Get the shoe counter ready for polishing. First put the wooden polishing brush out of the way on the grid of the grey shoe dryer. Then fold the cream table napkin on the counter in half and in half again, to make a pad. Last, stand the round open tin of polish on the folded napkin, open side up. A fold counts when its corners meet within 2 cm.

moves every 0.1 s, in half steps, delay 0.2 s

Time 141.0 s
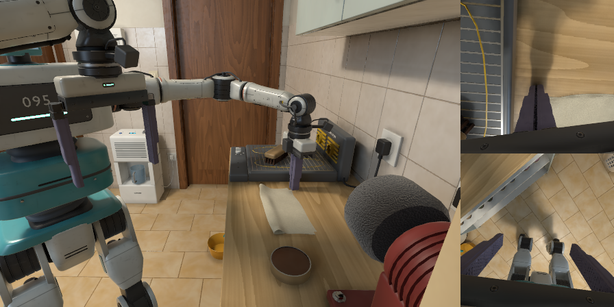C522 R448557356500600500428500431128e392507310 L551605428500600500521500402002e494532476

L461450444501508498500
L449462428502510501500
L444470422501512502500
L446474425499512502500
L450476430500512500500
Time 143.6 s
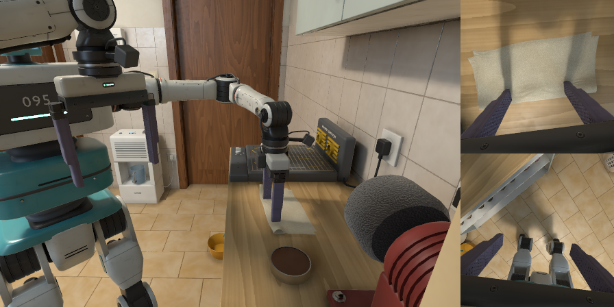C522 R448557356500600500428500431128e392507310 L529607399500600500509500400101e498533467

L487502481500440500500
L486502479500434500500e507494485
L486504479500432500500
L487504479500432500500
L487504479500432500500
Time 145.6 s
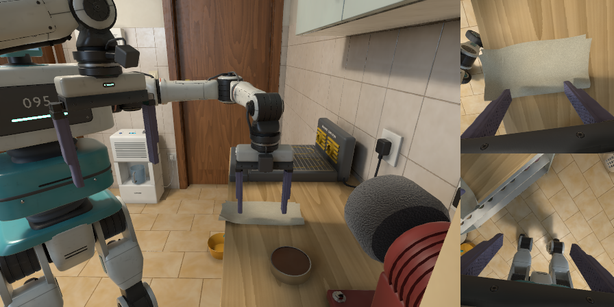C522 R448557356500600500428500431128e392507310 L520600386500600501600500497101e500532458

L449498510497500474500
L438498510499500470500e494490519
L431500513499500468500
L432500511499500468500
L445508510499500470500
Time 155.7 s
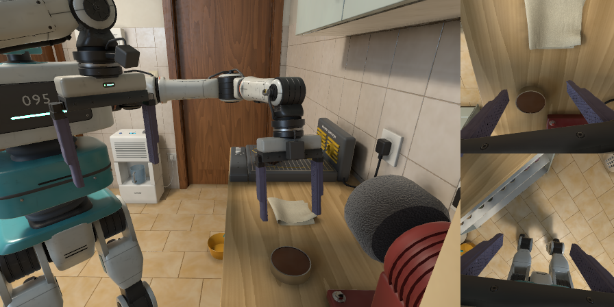C522 R448557356500600500428500431128e392507309 L532589360507595469598499519111e502531451

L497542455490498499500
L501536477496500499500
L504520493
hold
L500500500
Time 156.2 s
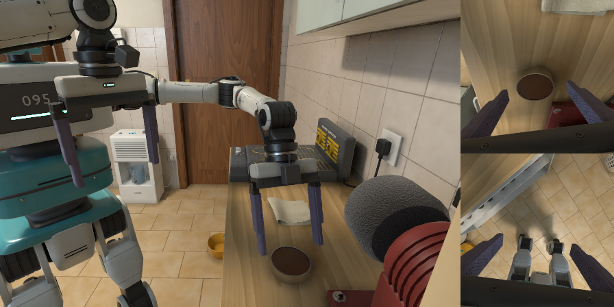C522 R448557356500600500428500431128e392507309 L531598349509591460597500522111e502534447

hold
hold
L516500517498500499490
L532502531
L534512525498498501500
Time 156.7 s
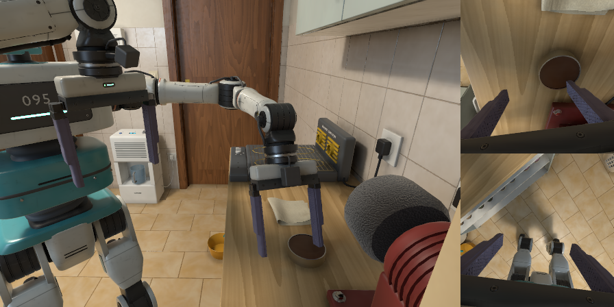C522 R448557356500600500428500431128e392507309 L532598351509591460597500522111e502534449

L524524509
L514532496498500499500
L505530489
L500528494502500501500
L499528498
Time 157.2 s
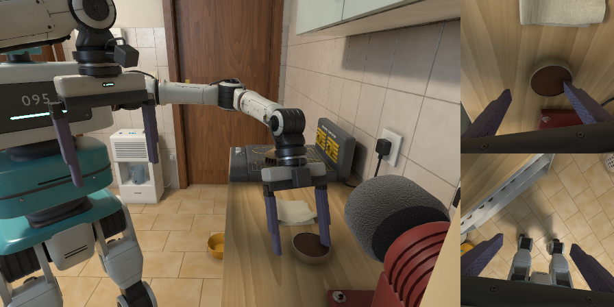C522 R448557357500600500428500431128e392507309 L538601353511590458597499523100e502536450

hold
hold
L498502499500502506510
L498478499
L503464505500502506500
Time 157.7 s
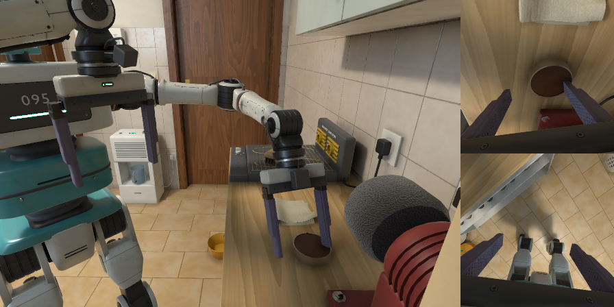C522 R448557356500600500428500431128e392507309 L538601352512590459597498523101e502536449

L507464512
L518492522499500504500
L527516529501500504500
L523522528501502504500
L516516522
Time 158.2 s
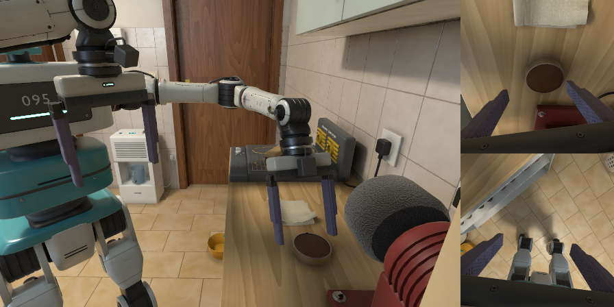C522 R448557356500600500428500431128e392507309 L542597357508591459597502523110e501535451

L509508511
L503504503
hold
hold
L502512494501500498490
L504522487501498498500
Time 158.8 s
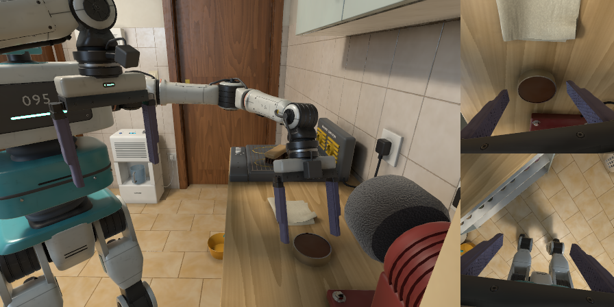C522 R448557356500600500428500431128e392507309 L544600360507591459598503522110e501536452

L505526485501498498500
L504520489499498496500
L502510494
hold
hold
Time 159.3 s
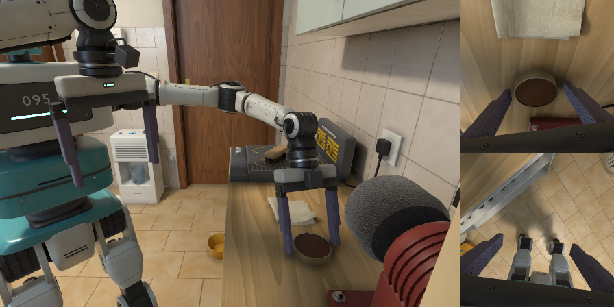C522 R448557356500600500428500431128e392507309 L545605357510591459597500523100e501538450

hold
hold
L500500500500500500460
L500500500500500500460
L500500500500500500460
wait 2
L500500500500500500460
L500500500500500500490
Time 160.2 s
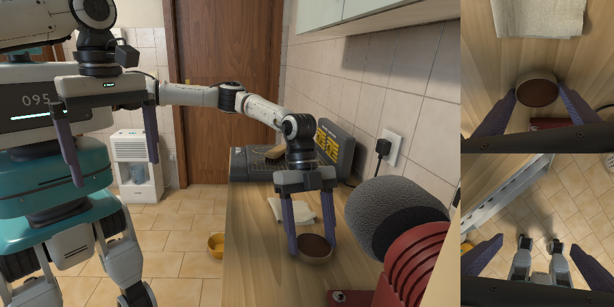C522 R448557356500600500428500431128e392507309 L545605357510591459597500523079e501538450

L500500500500500500490
L500486500500500500490
L500462500
L500444515
L498440539
L496456568
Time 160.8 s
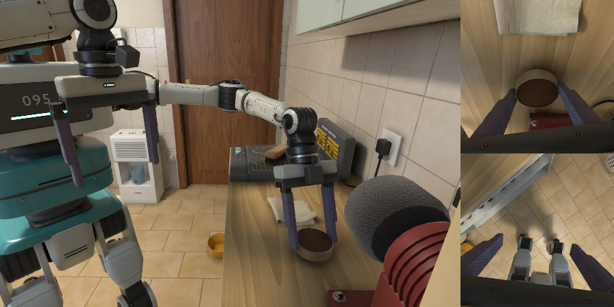C522 R448557356500600500428500431128e392507309 L545598358510591459597500523079e501535451

L494480588
L492496600
L492500602
L494504596
L495512586
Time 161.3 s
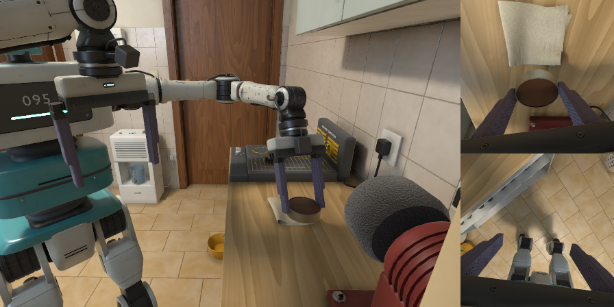C522 R448557356500600500428500431128e392507309 L543592381510591459597500523079e496533472

L496522561
L498532529
L500528506
L500514500
hold
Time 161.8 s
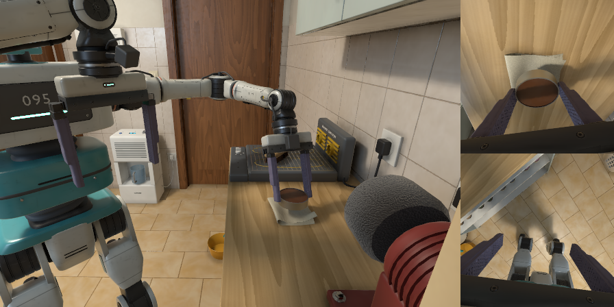C522 R448557356500600500428500431128e392507309 L543598395510591459597500523079e491533482

hold
L501502498
L501506498
L498510499
L498512499
L500510500
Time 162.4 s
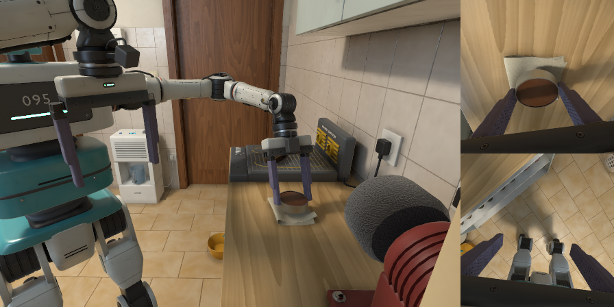C522 R448557356500600500428500431128e392507309 L543599395510591459597500523079e491533482

L500510500
L500510500
L500510500
L500510500
L500510500
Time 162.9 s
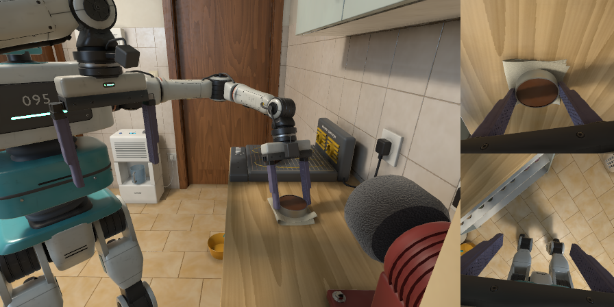C522 R448557356500600500428500431128e392507309 L542603395510591459597500523079e491534482

hold
hold
L500500500
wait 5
L500500500500500500518
hold
hold
hold
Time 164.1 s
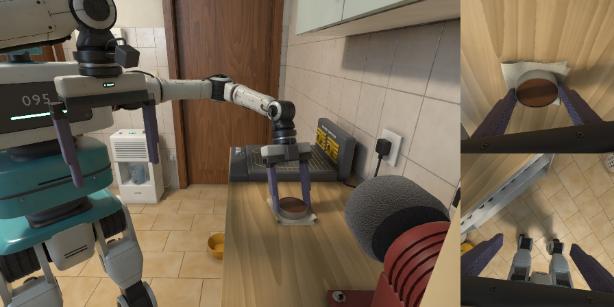C522 R448557356500600500428500431128e392507309 L542604394510591459597500523079e491534482

hold
hold
L500490500
L500470500
L498448501
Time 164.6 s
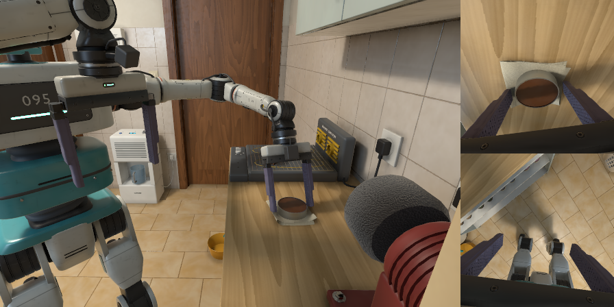C522 R448557356500600500428500431128e392507309 L542603394510591459597500523097e491534482

L491430503
L479424506
L464424514
L455426518
L453432517
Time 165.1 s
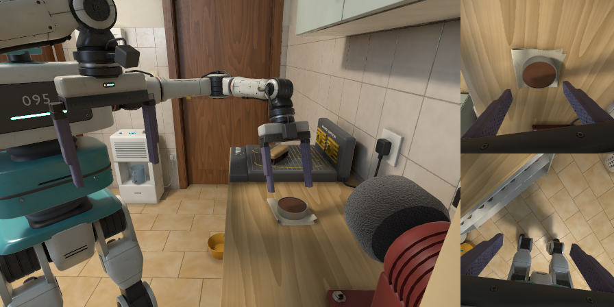C522 R448557356500600500428500431128e392507309 L538585396510591459597500523097e489531486

L460444515
L471460512
L483476507
L493490502
hold
